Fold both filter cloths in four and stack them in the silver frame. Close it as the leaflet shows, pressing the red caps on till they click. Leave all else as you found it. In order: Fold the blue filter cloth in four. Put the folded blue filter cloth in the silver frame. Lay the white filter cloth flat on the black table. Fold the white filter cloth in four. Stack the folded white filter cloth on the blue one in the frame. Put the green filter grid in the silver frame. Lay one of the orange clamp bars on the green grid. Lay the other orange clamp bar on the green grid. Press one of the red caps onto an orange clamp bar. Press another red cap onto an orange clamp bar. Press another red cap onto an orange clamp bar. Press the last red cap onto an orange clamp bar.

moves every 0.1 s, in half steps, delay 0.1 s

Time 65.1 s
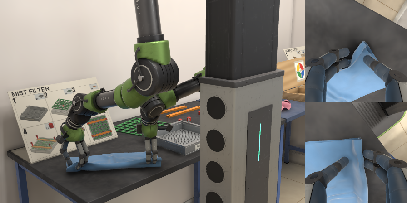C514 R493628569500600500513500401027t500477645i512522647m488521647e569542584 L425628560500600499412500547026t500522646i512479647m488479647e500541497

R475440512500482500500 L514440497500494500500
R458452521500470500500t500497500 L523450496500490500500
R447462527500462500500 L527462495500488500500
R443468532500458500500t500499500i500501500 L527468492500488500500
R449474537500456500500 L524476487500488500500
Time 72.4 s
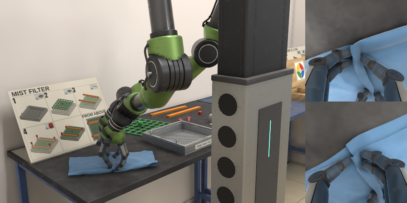C514 R454634594499600500597501476015t500484645i512517646m488517647e547537591 L460634565499600501403499524014t500516645i512485646m488486646e508538491

Rt500505500i500496500m500495500 Lm500504501
R504508501t500505500i500496500m500495500 Lt500496501i500503501m500504501
Rt500505500i500496500m500495500 Lt500496501i500503501m500504501
Rt500505500i500496500m500495500 Lt500495500i500504501m500505500
Rt500505500i500496500m500494500 Lt500501500i500505500m500506500
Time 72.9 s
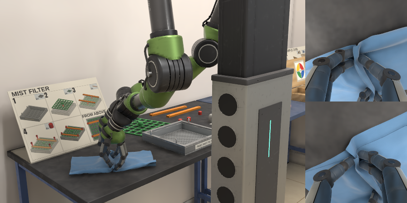C514 R454634594499600500597500476004t500491645i512512646m488512647e547537591 L460634565499600501403499524005t500512646i512489647m488490647e508538491

Rt500499500i500495500m500499500 Li500505500m500507500
R507508501t500499500i500495500 Li500506500
Ri500494499m500500499 Li500505500m500507499
R504506501i500494500 Li500506500m500501499
Ri500494500 L500506497t500495498i500503498m500504498
R503508503t500503499i500497499m500497499 Lt500486494i500509495m500511495
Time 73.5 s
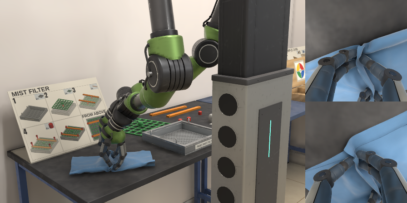C514 R454634594500600500597500476003t500490646i512508647m488512647e547537591 L460634565500600501403499524001t500514646i512496647m488496647e508538491

Rt500513494i500491495m500490496 Lt500478489i500515491m500518491
Rt500521489i500484492m500483493 Lt500475487i500518490m500520489
R504506501t500524486i500481490m500480491 L501506496
hold
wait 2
R507484501 L501484496
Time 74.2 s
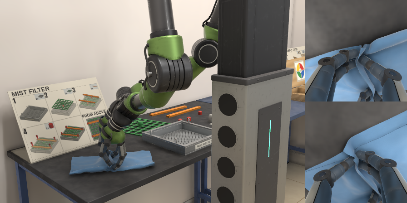C514 R454634594500600500597500476000t500491645i512507646m488510646e547537591 L460634565500600501403499524000t500512645i512497646m488497646e508538491

R507462501 L501462499
R506444500 L500444500
R507440498m500482492 L503440500
R507458498 L503458500
hold
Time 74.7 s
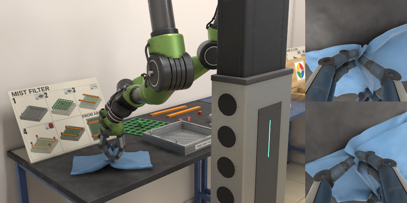C514 R455625594500600500597500476000t500491645i512507646m488509646e552539591 L460625565500600501403500524000t500512645i512497646m488497647e510537488

L503494500
hold
R500498500
hold
hold
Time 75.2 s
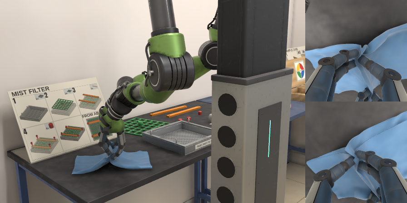C514 R455624594500600500597500476000t500491645i512507646m488509646e554539591 L460624565500600500403500524000t500512645i512497646m488497647e510537487

hold
R501458501 L503458500500504500500
R501418501 L501418501499508499500
R501388501 L500386500497510500500
R504382501 L504382498497510500500
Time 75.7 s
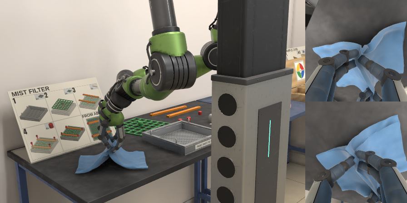C514 R455615594500600500597500476000t500491645i512507646m488509646e556539591 L460615565500600500404500527000t500512645i512497646m488497647e511536485

R504384504501502499500 L504384501499510501500
R510390510 L507390507500510500500
R519402523501508499500 L514402521499514499500
R533414538500516500500 L521416536499518499500
R544428552500520500500 L527428550499520499500
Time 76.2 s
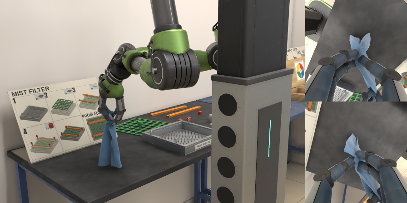C514 R457591596500600500596500473000t500491645i512507646m488509646e560540591 L461591567500600499406500535000t500512645i512497646m488497647e512534482

R553436560499522499500 L532438557500522500500
R559448566501524499500 L534448564500524500500
R565460568501526499500 L537460569500526500500
R568472571501528499500 L538472574500528500500
R568478574500530500500 L540478575501528499500
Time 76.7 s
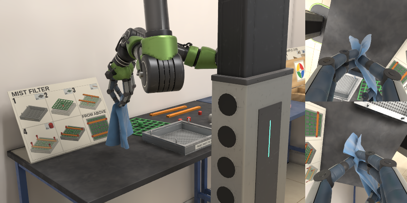C514 R469579610500600500590500456000t500491645i512507646m488509646e568542592 L468579581500600499414500552000t500511645i512497646m488497647e504538489

R568482574500530500500 L541482576501528499500
R568482574501528499500 L540482578501528499500
R571486574501528499500 L541486579500530500500
R571488574501530499500 L541488579500530500500
R571492574501530499500 L543494580500530500500
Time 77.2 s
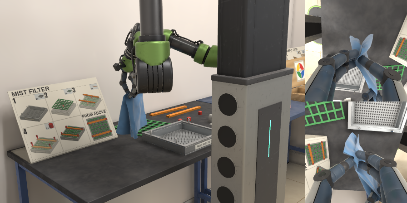C514 R484575627500600500578500437000t500492645i512507646m488509646e577542592 L477575599500600499428501570000t500511644i512497646m488497647e499541503

R572496572501530499500 L543496583501530499500
R572498572501530499500 L543498583501530499500
R572500572501530499500 L544500585501530499500
R569498572503530500500 L543500583501530499500
R566500570503528500500 L541500582501528499500
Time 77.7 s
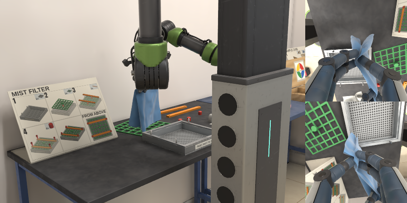C514 R500574643500600499561499421000t500492645i512507646m488509646e583542589 L487575618500600499446501584000t500511644i512497646m488497647e497542519

R563502564501524499500 L537502578501524499500
R560502559501520499500 L537504575501520499500
R557502556501518499500 L535504571501516499500
R556502554501516499500 L535504568501516499500
R553506552501516499500 L532506565501516501500
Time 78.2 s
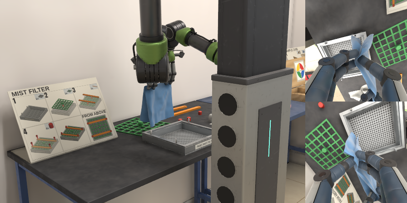C514 R514575658500600500546499411000t500492645i512507646m488509646e584542586 L495575635500600499461501592000t500511644i512497646m488497647e498540535

R547512546501514501500 L529512560501514501500
R535526535501510501500 L523526546501510499500
R523540522501506499500 L515542528501506499500
R514554508 L509556508
R510562495 L505564494
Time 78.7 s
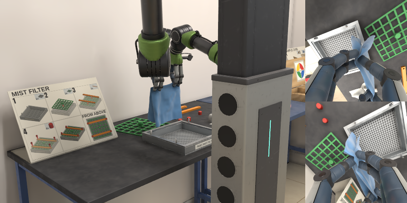C514 R522580666500600499539499408000t500492645i512507646m488509646e583542585 L501581647500600498470502595000t500511644i512497646m488497647e499538545

R515566484 L511568483
R520566475 L517568472
R533562465 L530566462
R542558455 L539562452
R548556449 L545558446
